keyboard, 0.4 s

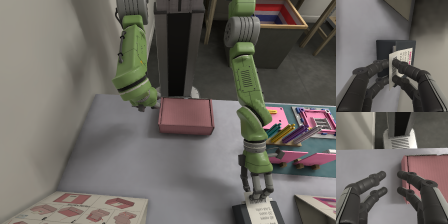R -85 520 387, 3 90 44, 100 0 -7, 20, tips 19 -19 146, 18 18 146, -18 18 147, -18 -18 147. L 271 576 65, 10 66 -74, 5 -75 -66, 0, tips 18 7 146, 18 -7 145, -18 -6 146, -18 8 145. Base. Camera 661, -1 84 55, 100 1 0

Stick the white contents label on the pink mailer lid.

L> d1 r31 s5 middle 0 -2 1
